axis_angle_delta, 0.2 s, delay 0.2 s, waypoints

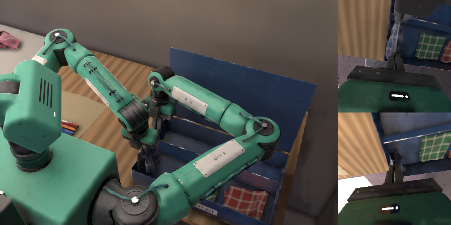R 478 -96 175, -24 0 -97, 1 -100 0, 4. L 384 -97 176, 24 0 -97, 0 -100 0, 4. Base. Camera -240 -475 1041, 66 30 -69, 42 -91 1

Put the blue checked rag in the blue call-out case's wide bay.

right position: 0.0 1.3 -1.8; rotation: 0.36 -0.84 0.41 0.3; gripper: 0.7
left position: -0.1 1.2 -1.8; rotation: 0.95 0.24 -0.19 0.2; gripper: 0.0
base: 0.0 0.0 0.0
